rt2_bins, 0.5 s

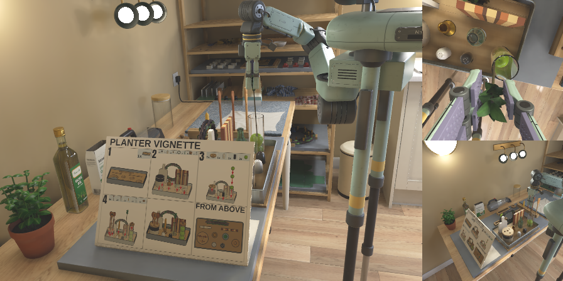R 518 44 338, 3 -1 -100, 55 -84 2, 25. Base. Camera -116 1152 625, 56 -74 -37, -81 -58 -7

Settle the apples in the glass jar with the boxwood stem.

0 140 113 135 128 128 128 226 128 128 128
